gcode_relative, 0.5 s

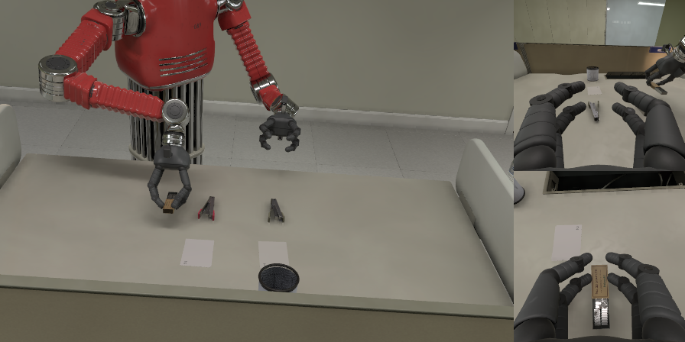R 622 -443 84, 44 -44 -78, -71 -70 -1, 18, tips 18 -17 147, 18 17 146, -18 19 147, -18 -19 147. L 642 -63 147, 64 -77 0, -77 -64 0, 42, tips 18 29 146, 18 -29 146, -18 -29 147, -18 29 147. Camera 1610 -1152 932, -59 62 -52, 69 72 7

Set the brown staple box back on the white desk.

T1 G91 G1 X-7.9 Y-21.9 Z-50.8 A-0.2 B0.4 C0.7 S18.3
T1 M100 (middle) 0.0 -1.2 -1.1
T1 M100 (ring) 0.0 1.0 0.0
T2 G91 G1 X0.0 Y0.0 Z0.0 A0.0 B0.0 C0.0 S42.1
